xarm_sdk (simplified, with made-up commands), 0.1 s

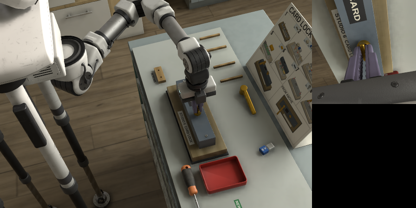R 608 -119 979, 0 0 -100, 100 0 0, 7. Base. Camera 374 -912 2013, 8 64 -77, 97 -24 -10
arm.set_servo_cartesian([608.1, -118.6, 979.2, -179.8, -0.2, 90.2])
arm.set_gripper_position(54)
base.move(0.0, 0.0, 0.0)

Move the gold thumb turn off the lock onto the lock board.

arm.set_servo_cartesian([608.1, -118.8, 981.3, -179.8, -0.2, 90.2])
arm.set_gripper_position(2)
base.move(-0.1, -0.1, 0.0)
